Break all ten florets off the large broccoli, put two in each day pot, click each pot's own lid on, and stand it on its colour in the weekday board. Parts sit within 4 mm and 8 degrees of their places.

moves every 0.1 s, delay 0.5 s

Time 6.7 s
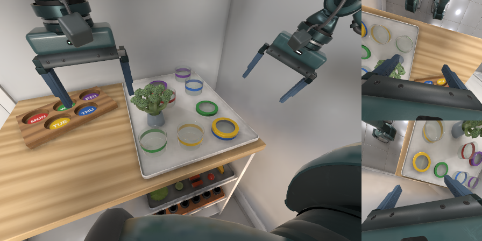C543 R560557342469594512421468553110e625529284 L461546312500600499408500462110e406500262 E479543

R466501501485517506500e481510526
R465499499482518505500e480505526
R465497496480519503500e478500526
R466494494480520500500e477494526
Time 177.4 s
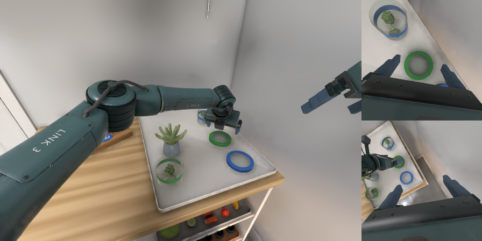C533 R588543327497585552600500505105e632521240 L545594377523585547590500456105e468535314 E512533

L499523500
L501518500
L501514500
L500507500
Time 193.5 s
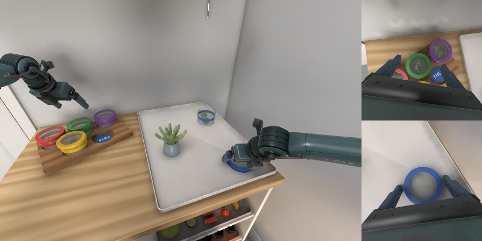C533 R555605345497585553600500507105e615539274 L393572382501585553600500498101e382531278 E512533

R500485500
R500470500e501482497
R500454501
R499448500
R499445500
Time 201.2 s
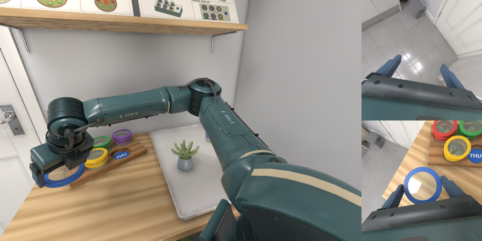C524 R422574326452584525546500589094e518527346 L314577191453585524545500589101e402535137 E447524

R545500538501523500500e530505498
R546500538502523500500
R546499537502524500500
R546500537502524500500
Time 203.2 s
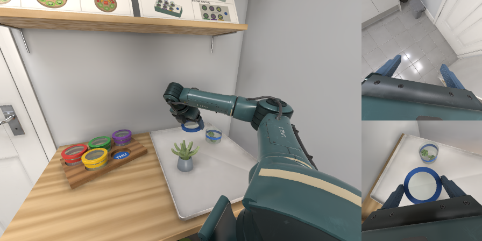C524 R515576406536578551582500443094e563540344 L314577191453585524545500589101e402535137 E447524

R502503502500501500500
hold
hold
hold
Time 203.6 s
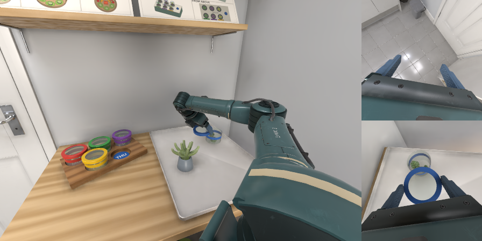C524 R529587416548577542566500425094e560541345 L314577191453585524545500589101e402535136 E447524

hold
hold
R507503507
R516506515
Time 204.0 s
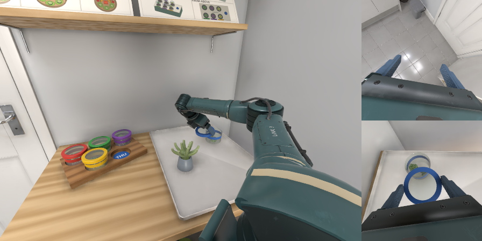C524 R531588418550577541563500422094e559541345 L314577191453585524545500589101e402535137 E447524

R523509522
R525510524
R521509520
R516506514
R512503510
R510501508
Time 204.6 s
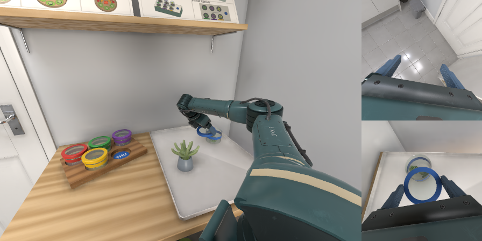C524 R533590421550577540563500422094e559541345 L314577191453585524545500589101e402535137 E447524

R508500507
R507500506
R506501504499500503500
R505502503497500505500
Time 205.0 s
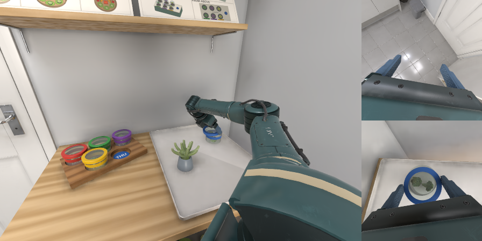C524 R542593429550577540563500422094e558542346 L314577191453585524545500589101e402535136 E447524

R504502502496500506500
R502502502495500506500
R502503502496500505500
R502503502497500504500
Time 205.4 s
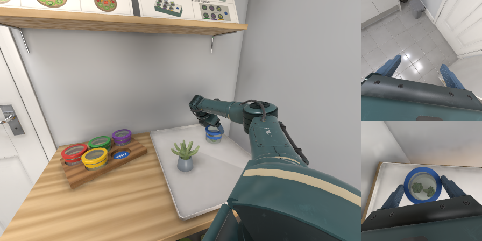C524 R545594432550577540563500423094e557542346 L314577191453585524545500589101e402535137 E447524

hold
hold
hold
R500506500
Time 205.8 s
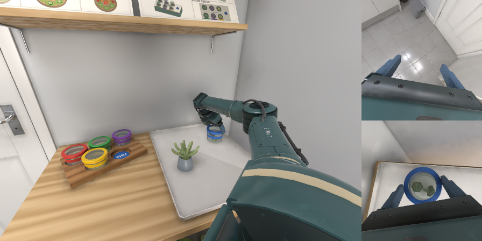C524 R547594433544582537563501423094e556542346 L314577191453585524545500589101e402535137 E447524

R501512500
R500515500
R500517500
R501518500
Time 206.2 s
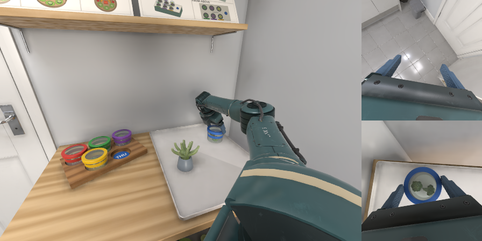C524 R548595434541585534563500423094e555543346 L314577191453585524545500589101e402535137 E447524

R501514500
R501504500
R501495500
R501487500
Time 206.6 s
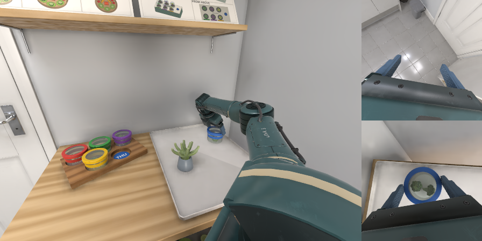C524 R548597435541584535563501422094e555543347 L314577191453585524545500589101e402535137 E447524

R501482500
R500487500
hold
hold
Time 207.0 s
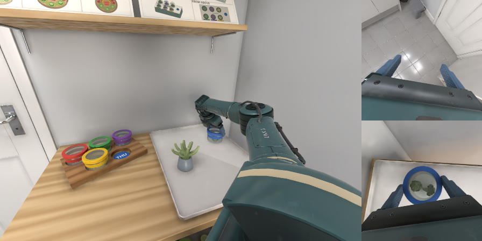C524 R547598434541584535563501423094e555544347 L314577191453585524545500589101e402535137 E447524

hold
R499487499
R494475498500499500500
R478473493500494500500
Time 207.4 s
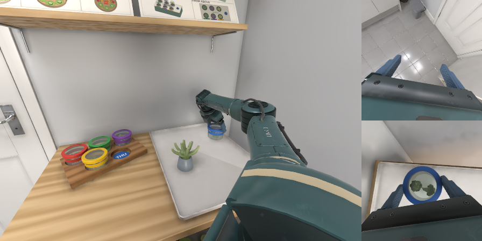C524 R548593434541585534563500423094e556542346 L314577191453585524545500589101e402535137 E447524

R461481488500489500500e504491498
R449490485500486500500
R446495484499485500500
R444498483499485500500
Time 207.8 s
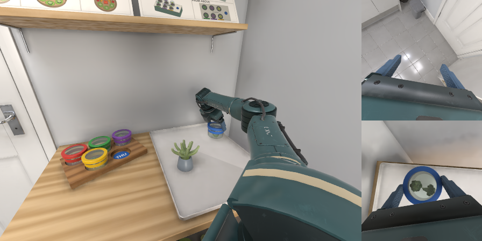C524 R547589434541585534563501423094e556542346 L314576191453585524545500589101e402535136 E447524

R444498483500485500500
R444498483500485500500
R445498483500484500500
R444497483499484501500
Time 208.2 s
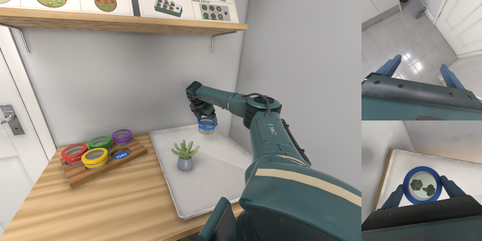C524 R531582428535585540575501434094e557538346 L314577191453585524545500589101e402535137 E447524

R444497482499485501500
R445498482500485500500e478492503
R445498482500485500500
R444497482500485501500
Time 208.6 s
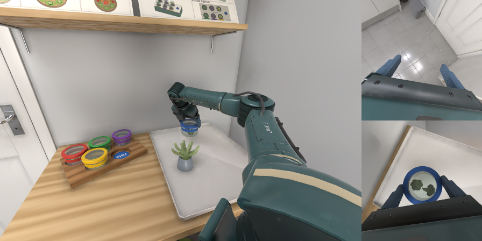C524 R508581421526585547587500451094e553537347 L314577191453585524545500589101e402535137 E447524

R444497482500485501500
R444497482500484500500
R444497482500484500500
R445498482500484500500
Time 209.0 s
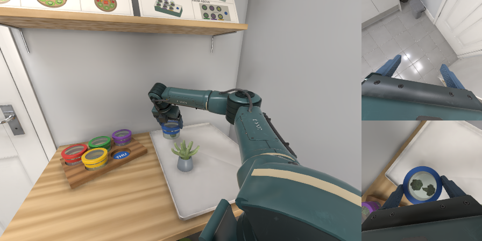C524 R488581414516585550595500469094e545535348 L314577191453585523545500589101e402535137 E447524

R445498482500485501500
R447497482500486501500e466496495
R450497483501486500500e468495493
R461497486501489500500
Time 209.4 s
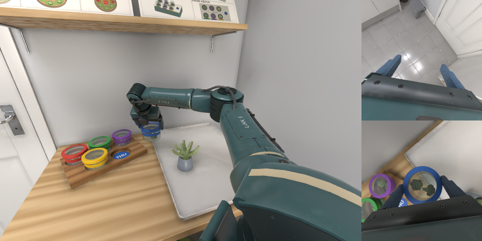C524 R466579406505585553600500491094e533533349 L314577191453585523545500589101e402535137 E447524

R473499491500492500500
R486499496
hold
hold
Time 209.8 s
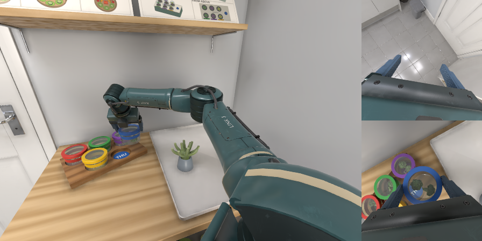C524 R443579398493585552599500512094e519532347 L314577191453585523545500589101e402535136 E447524

R501500500
hold
hold
hold
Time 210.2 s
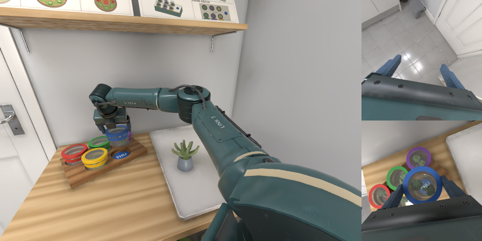C524 R431578393487585551597500525094e510531345 L314577191453585524545500589101e402535136 E447524

hold
R501500500
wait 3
R500510500
R500521499
R500530498
R500530498
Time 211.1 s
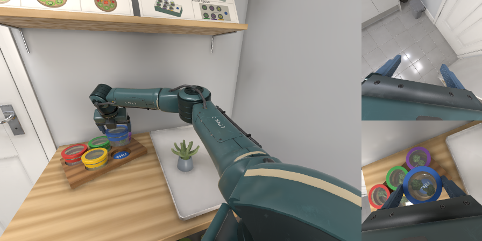C524 R431578393487585551597500524094e511531345 L314577191453585524545500589101e402535137 E447524

R500526499
R500520500500499501500
R500515500
R501513500500500500500
hold
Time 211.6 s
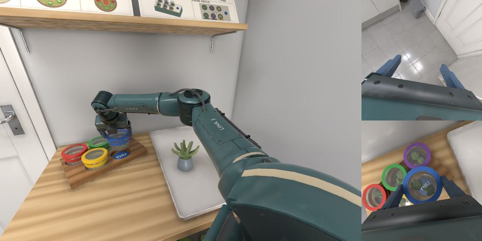C524 R431585393487585551597500524094e511534345 L314577191453585524545500589101e402535136 E447524

hold
hold
R500501500500500500510
R500501500500500500507
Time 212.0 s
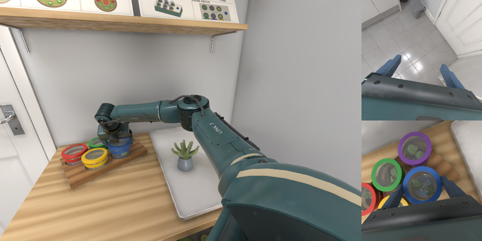C524 R431593393486585551597501525094e511538346 L314577191453585524545500589101e402535137 E447524

hold
hold
R500493500
R500482500
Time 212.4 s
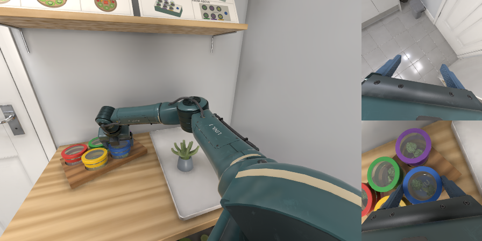C524 R431596393487585551597500525094e511539346 L314577191453585524545500589101e402535137 E447524

R502468496
R507459491
R511455487
R514457484e518479500
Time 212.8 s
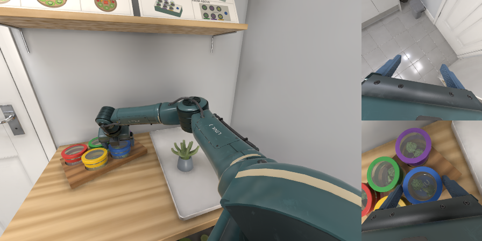C524 R431596393487585551597500525101e511539346 L314577191453585524545500589101e402535137 E447524

R513465484500500500509e518481499
R510475487
R506486493
R503494497499500500500
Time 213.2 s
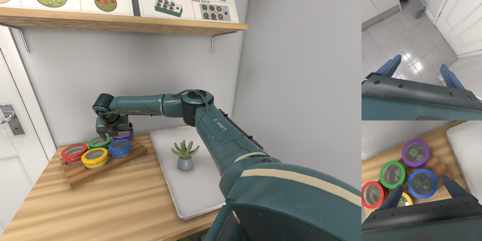C524 R433582390487585551597500525101e513535346 L314577191453585524545500589101e402535137 E447524

hold
hold
hold
hold
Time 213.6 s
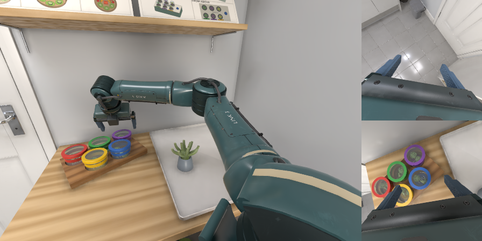C524 R438569385486584552597500525110e520527346 L314577191453585524545500589101e402535137 E447524

hold
hold
hold
hold
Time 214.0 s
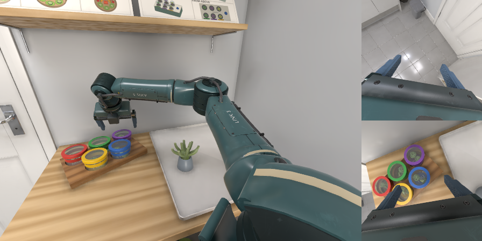C524 R439568384486585551597501525110e521527346 L314577191453585524545500589101e402535137 E447524

hold
hold
hold
hold
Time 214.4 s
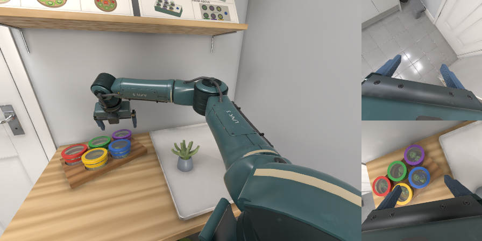C524 R439568384486585551597501525110e521527346 L314577191453585524545500589101e402535137 E447524

hold
hold
hold
hold
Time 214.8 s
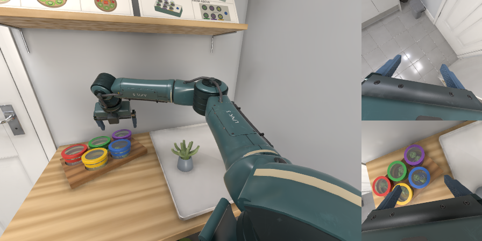C524 R439568384486585551597501525110e521527346 L314577191453585524545500589101e402535137 E447524

done
